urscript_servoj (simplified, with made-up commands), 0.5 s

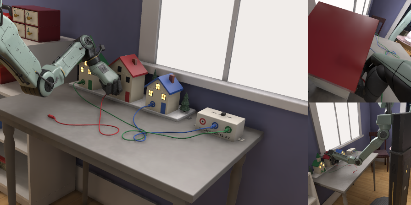R joints -34 37 75 -37 -104 105, 695 263 820, 29 16 -94, 25 -96 -9, 0, tips 21 43 128, 24 69 132, 8 54 76, -14 52 68. Torso joints 536. Base. Camera -141 -1081 1347, 59 73 -33, 79 -60 9
servoj([-0.5991, 0.6430, 1.3133, -0.6529, -1.8196, 1.8284])
rq_move(255)
set_thumb([0.021, 0.043, 0.128])
set_index([0.024, 0.069, 0.132])
set_middle([0.008, 0.054, 0.076])
set_ring([-0.014, 0.052, 0.068])
set_torso([0.536])
set_base([0.000, 0.000, 0.0000])

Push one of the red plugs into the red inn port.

servoj([-0.5992, 0.6426, 1.3125, -0.6527, -1.8195, 1.8279])
rq_move(228)
set_thumb([0.021, 0.035, 0.128])
set_index([0.023, 0.079, 0.130])
set_middle([0.008, 0.053, 0.083])
set_ring([-0.014, 0.050, 0.073])
